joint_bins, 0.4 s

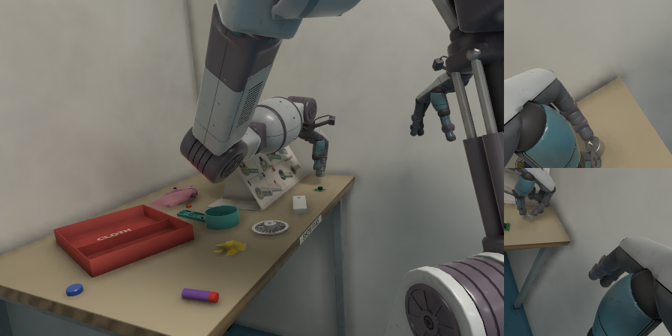R joints 11 34 10 138 32 -93 19, 496 -339 187, 0 0 -100, 100 0 0, 119, tips 21 -14 152, 30 130 154, 6 130 155. L joints 61 13 -54 80 34 -62 12, 776 -110 54, 1 -1 -100, -79 61 -1, 6, tips 21 -40 153, 24 -77 154, 9 -55 80. Torso joints 523. Base. Camera -432 378 358, 96 -20 -21, -22 -97 -8

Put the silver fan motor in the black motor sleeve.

128 128 128 127 128 128 128 255 128 128 128 128 128 128 128 128 128 101 155 138 186 87 95 192 0 128 128 128 128 128 128 128 127 128 128 128 128 128
